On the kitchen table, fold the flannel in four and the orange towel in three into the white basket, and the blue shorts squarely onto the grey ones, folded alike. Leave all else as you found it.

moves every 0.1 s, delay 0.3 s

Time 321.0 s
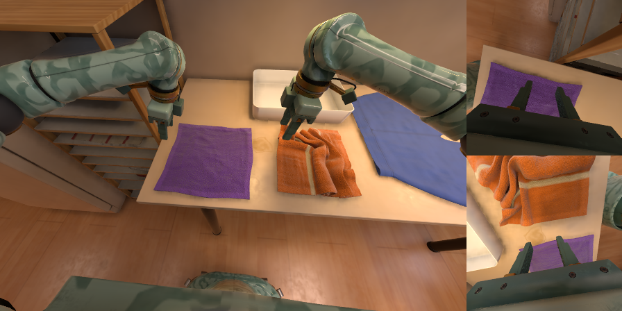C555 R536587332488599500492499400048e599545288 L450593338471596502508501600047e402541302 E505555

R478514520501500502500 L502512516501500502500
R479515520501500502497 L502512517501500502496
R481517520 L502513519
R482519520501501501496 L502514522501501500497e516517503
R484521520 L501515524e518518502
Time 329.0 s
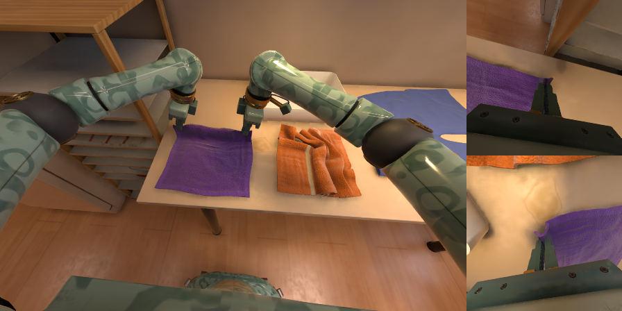C555 R511604346483599503492502400005e573557295 L454603353466594504508499600004e415550306 E505555

R500489486503500499500 L498490486
R499491485503500499500 L499491485502500499500
R499492485503500500500 L499491485503500499500
R499493484503500500500 L498493484
R499494483503501500500 L498493483502500500500
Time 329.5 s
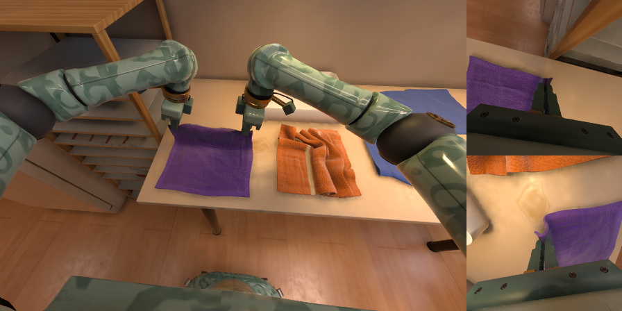C555 R510598340485599508491507401005e578553295 L453596346468594507509495599004e408545304 E505555

R498494483503501500500 L498494482503501499500
R498495482503500499500 L498495482503501499500
R498497482503500499500 L498496482503500499500
R498498482504500500500 L499497483503500500500
R498499482504500500500 L498499483503500500500
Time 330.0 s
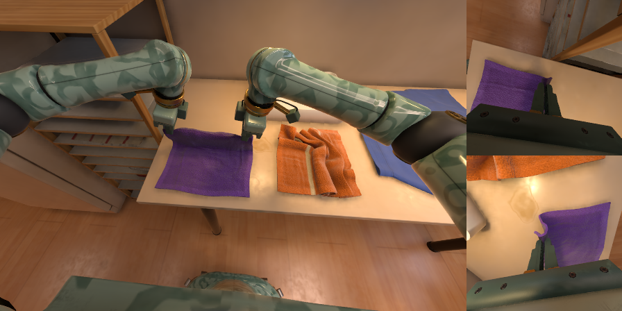C555 R509594331485598514490513401005e582552294 L452592337470594512510490599004e401542301 E505555

R499501482503500499500 L498501482503501500500
R498503482503500499500 L498504482503501500500
R498505482503501499500 L498505483503500500500
R499507483503501499500 L498506483503500500500e494507495
R498507483503500499500 L499507483503500500500
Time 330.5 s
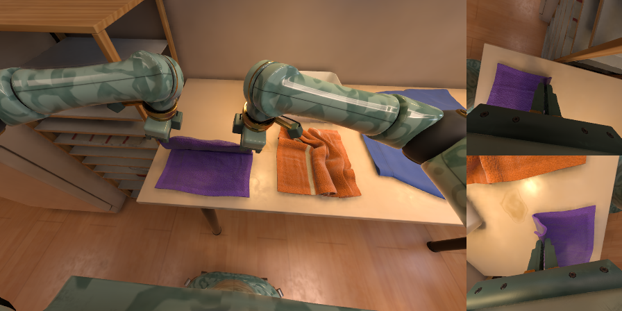C555 R508593322486597521490520402005e585551294 L451592328471594518510484598004e396540298 E505555

R498508484503500499500 L499508484503500500500
R498508485503500499500 L498508485503501500500
R499509485504500499500 L498509486503501500500
R499510486504500499500 L498510486503500500500
R499511487503501500500e497511499 L498511487503500500500
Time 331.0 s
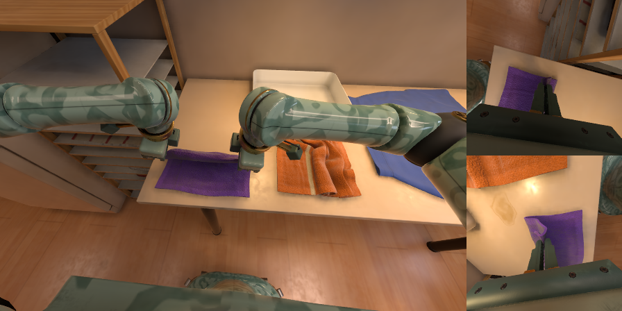C555 R507597313488595527490526404005e585552293 L450596319471593523511479597004e393543296 E505555

R498512487503501500500e497513498 L498512488503501500500
R498513488504500500500 L498513489503501500500
R499514489504500500500 L499514489503500500500
R499513491503500499500 L499512491503500500500
R499510493502500499500 L499509493
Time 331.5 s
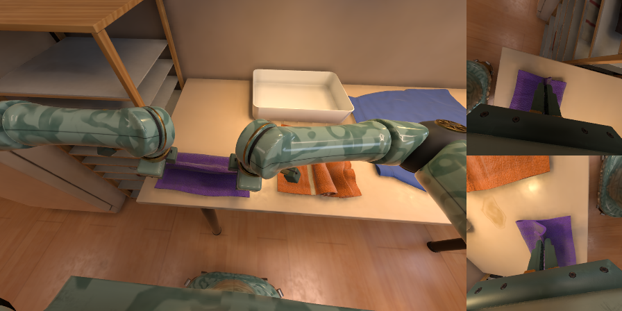C555 R506603306489594534489533406005e584556292 L449601312472592529512474596004e391546294 E505555

L499505496501500500500
R500501498 L500502498
hold
hold
R501499499500500500514 L500499499501500500515
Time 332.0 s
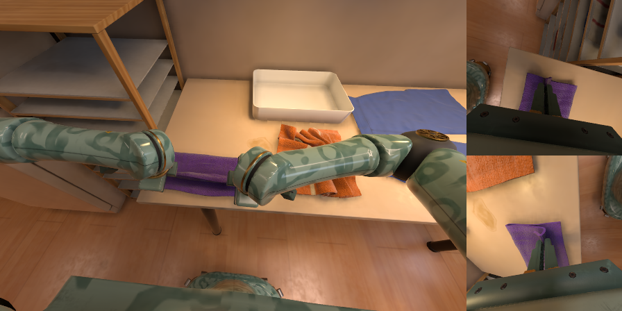C555 R506609302490592538490537408005e583561292 L448607308473591532512470595004e391551293 E505555

R501498498501500500532 L499498498501500500533
R501498498 L499498498
R500498498500500500518 L499498498500500500519
R501498498 L499498498
R501498498 L499498498
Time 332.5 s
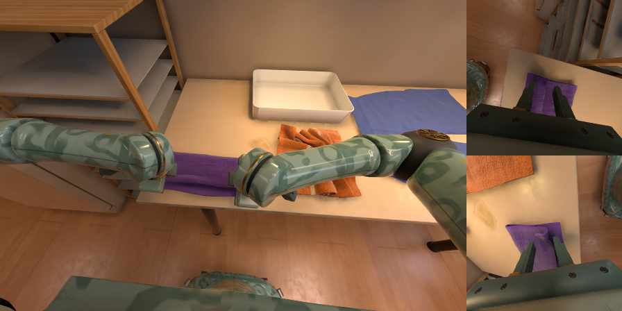C555 R506608302490592539490538408037e583560292 L448607308473590533512469594037e391551293 E505555

hold
R500499499 L500499499
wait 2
R501501503497500500500 L500500498499500500500
R502503507493500499500 L500499497497500500503
R503505509489500498500 L499498496496500501500
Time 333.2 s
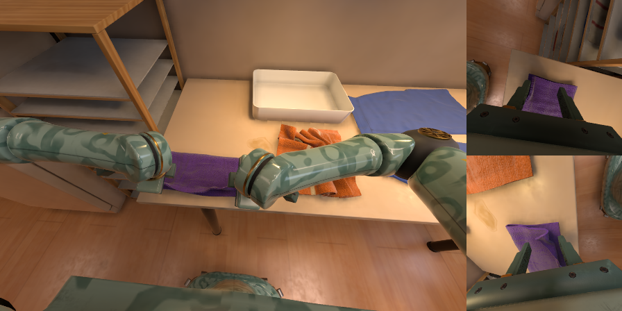C555 R506608301490592539490538408055e583560292 L448606307473590533512469594055e390550292 E505555

R503506509486500497500 L499498494495499501500
R502505506484500497500 L499497494494499500500
R502504503485499498500 L500496496494499500500
R501503499488499499500 L500495497495499500500
R502502496491500499500 L500495498496499499503
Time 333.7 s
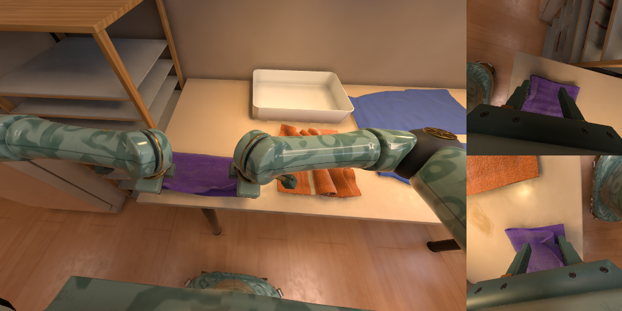C555 R507610304493597524491523403055e584559292 L447606305471592528512475596058e390549293 E505555

R501501490495500499500 L500494499496498499500
R500501484497500499500 L500492499496498498500
R500501479497500499500 L500491499496498498500
R500500478498500499500 L500490499496497498500
R500500479499500499500 L501489500498495498500
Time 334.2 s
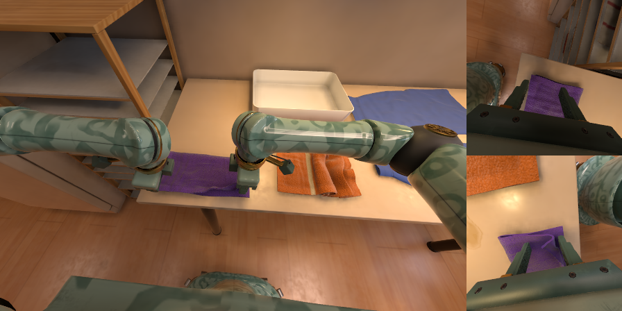C555 R508612303495600504492504400055e583558292 L447604304472594518509484598061e390546293 E505555

R500500479e499502500 L501489502499492497496
R500499479499500500500 L501488503500490497500
R500499480 L501487504500489497494
R501499484 L502486505500489497500
R502498489 L502486505500488496500
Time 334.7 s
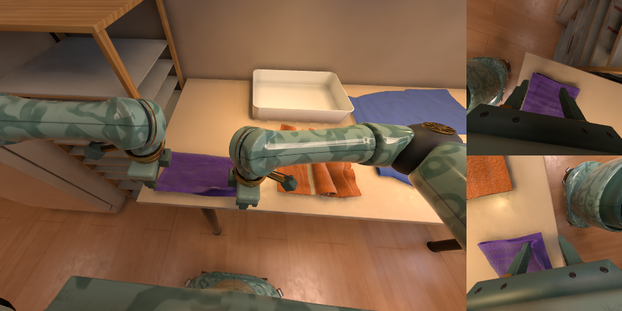C555 R508612292497600501492501400055e582558293 L447598304474596511501489599061e389542292 E505555

R503497495 L503486505500486497500
R503495498 L503486505501485498497
R504492500 L504487505501485498500
R504489500 L504487505501485497500
R504486501 L504487505501484497500
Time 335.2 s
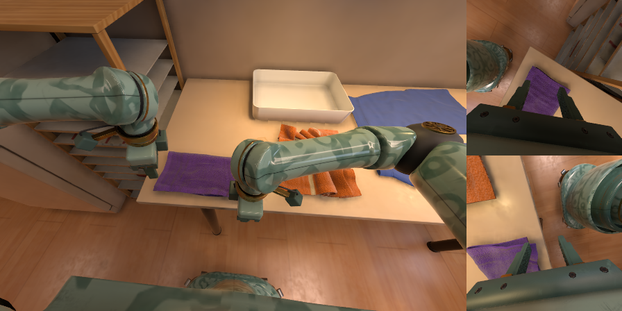C555 R508611285496600501491500400055e582557293 L448591307478597506478489597055e388536292 E505555

R504485501 L504487506501485498500
R504487502 L503490505501488499500
R504490502 L503492504501491499500
L502495502500495499500
hold
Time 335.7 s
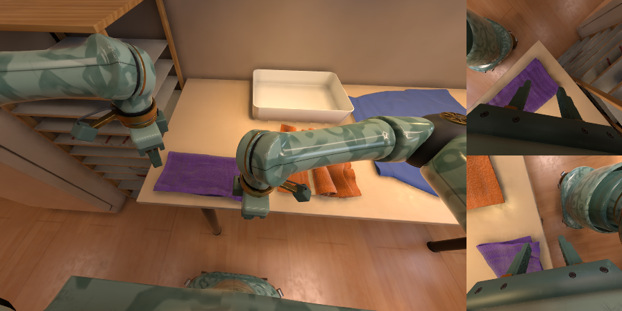C555 R511605286496600500491500400055e584552294 L450584310482598502451489586052e389530293 E505555

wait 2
R500499499 L500500499
hold
L499501499
hold
L500500499
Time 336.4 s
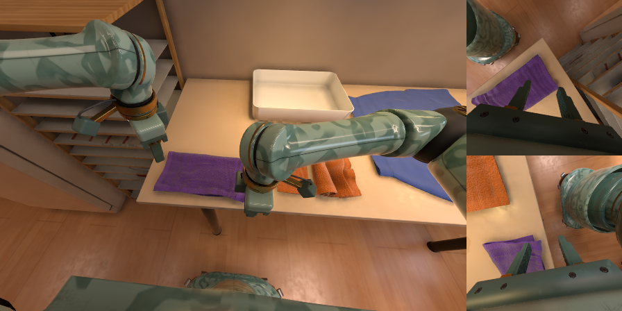C555 R512603286496600500491500400055e585550294 L451583311482598501443489582052e390528293 E505555

Le501504501
hold
R502497501500501500500
R507492503500505499500
R513487505500509499500
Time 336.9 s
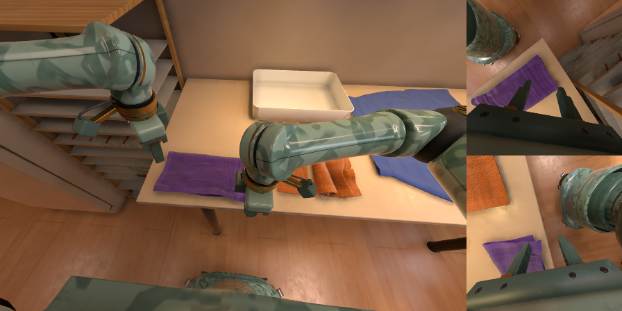C555 R511603286496600500491500400055e585549294 L451583311483598501443489582052e390529293 E505555

R518481507500512499500e517483496
R521479508499514499497e519481494
R522479509499516498500e520479493
R522481509499516498500
R522484509500515498500
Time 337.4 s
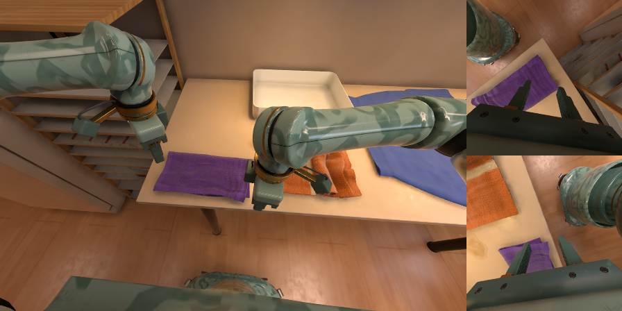C555 R518596289497600501477500403055e590544293 L451583311483598501443489582052e390529293 E505555

R523487509500515499500
R524490508500516499500
R524492508499516499496
R523493508499515499500
R523493509500515500500
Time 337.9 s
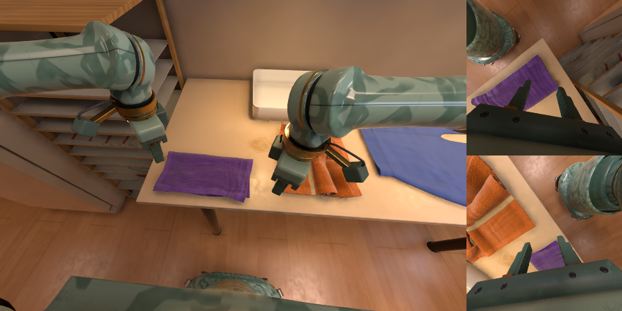C555 R530587294499600500450500413052e601534287 L451583311483598501443489582052e390529293 E505555

R523493508500515500500
R524494508500515500500
R524494508500515499500
R524495508500515499497
R524495508500516500500
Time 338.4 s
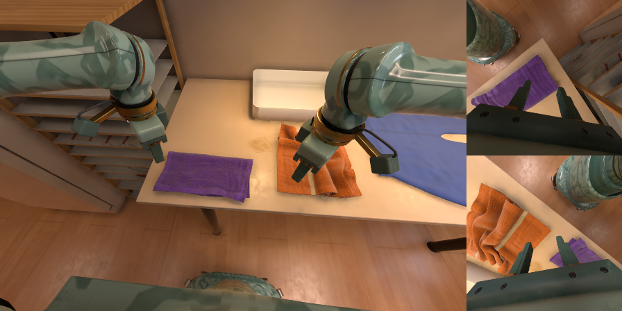C555 R543584298500600500427499431048e611530279 L451583311483598501443489582052e389529293 E505555

R525495508500516500500
R525496508500515499500
R524496507500515499497
R524497507500515500500
R525497507500516500500
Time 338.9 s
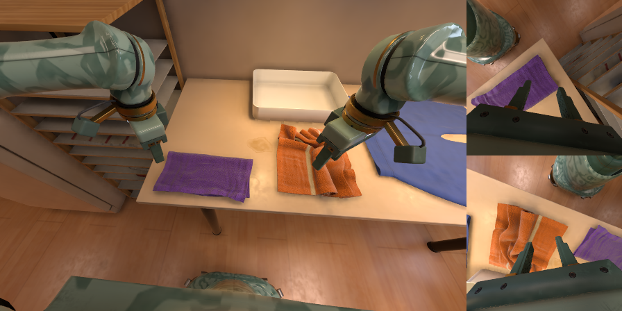C555 R556581303500600499411500455045e620528270 L451583311483598501443489582052e389529293 E505555

R525498507500516500500
R522498506501513500500
R518499505501510499500
R511500503500507499500
R504500501
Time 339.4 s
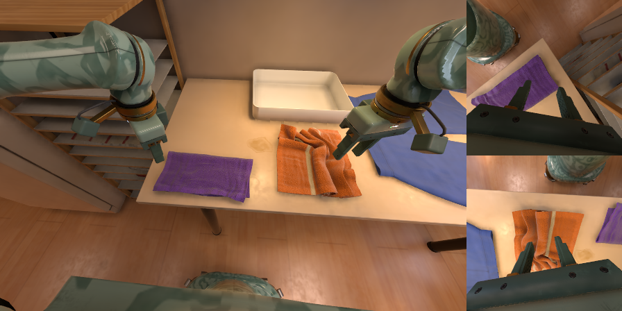C555 R569580306500600499402499483042e625527262 L451583311483598501443489582052e389529293 E505555

hold
hold
L506501499501497499497
L514502499501493499500
L522505500501489498500
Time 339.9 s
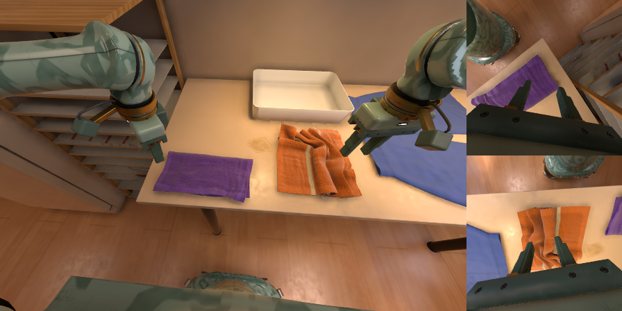C555 R573580307500600500400500491042e627527259 L451583311482598501443489582052e390529293 E505555

L527506500502487497496
L530508499502486497500
L530508499502485497500
L530509499501485496500
L529510498501485496496
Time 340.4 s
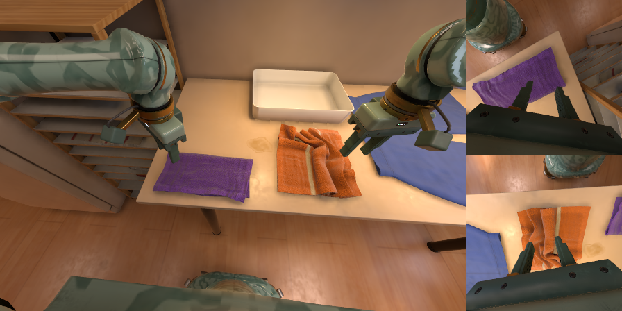C555 R573580307500600500400500491042e627527259 L461585311486599501430489571045e396529298 E505555

L529510498502485497500
L529510498502486497500e522508510
L529511498501487497500
L529512497501488497497
L529513497501489497500
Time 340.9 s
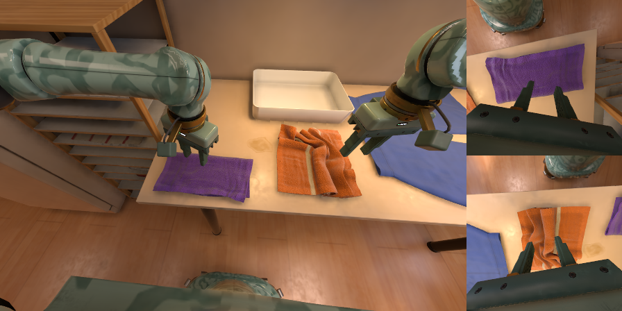C555 R573580307500600500400500491042e627527260 L477591310491600501413491548041e408530304 E505555

L528514498500489497500
L527515498500489497500
L528516497501489498500
L528517497500489498500
L527517498500490497497
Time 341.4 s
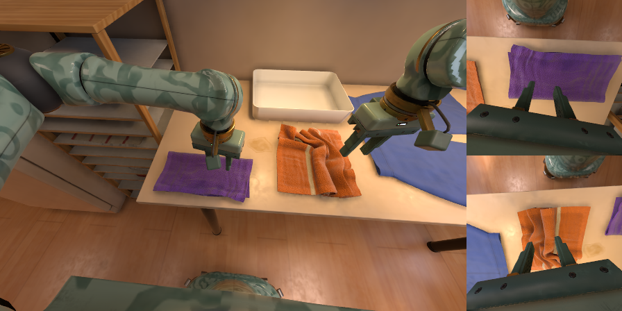C555 R573580308500600500400500491042e627527260 L492598309496600500404496527038e421534309 E505555

L521513498501492498500e517514501
L515510498501494498500e512511500
L508505499e505505500
L502501500500499499500e501502500
hold
